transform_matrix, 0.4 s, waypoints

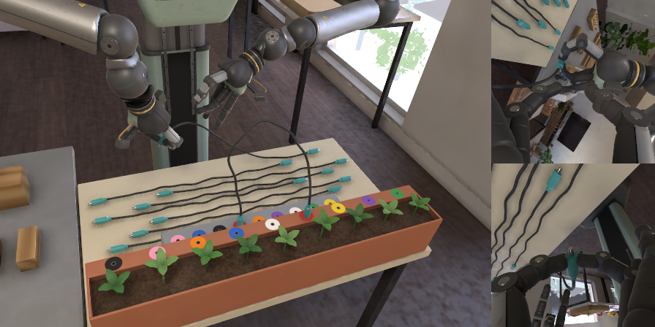R 411 -156 140, -29 27 -92, -76 -65 5, 6, tips 0 -14 128, 23 78 145, 0 10 130, -23 82 144. L 395 -57 220, 26 -86 -43, 39 -32 86, 27, tips 0 23 145, 23 -102 130, 0 -21 147, -23 -103 129. Base. Camera 1162 -278 711, -70 32 -64, 36 93 7
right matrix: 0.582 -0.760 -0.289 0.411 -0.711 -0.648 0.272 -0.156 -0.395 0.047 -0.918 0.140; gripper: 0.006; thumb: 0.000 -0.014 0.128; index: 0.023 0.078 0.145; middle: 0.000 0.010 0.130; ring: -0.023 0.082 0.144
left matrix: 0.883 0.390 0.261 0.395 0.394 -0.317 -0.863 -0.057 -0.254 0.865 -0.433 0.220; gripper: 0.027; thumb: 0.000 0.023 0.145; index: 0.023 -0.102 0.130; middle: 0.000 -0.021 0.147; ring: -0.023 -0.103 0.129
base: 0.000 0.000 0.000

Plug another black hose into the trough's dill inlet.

right matrix: 0.672 -0.639 -0.375 0.417 -0.561 -0.769 0.306 -0.133 -0.483 0.005 -0.875 0.164; gripper: 0.000; thumb: 0.000 0.003 0.116; index: 0.023 0.079 0.145; middle: 0.000 -0.016 0.110
left matrix: 0.883 0.389 0.263 0.402 0.396 -0.315 -0.863 -0.086 -0.253 0.865 -0.432 0.196; index: 0.023 -0.103 0.129; middle: 0.000 -0.022 0.147
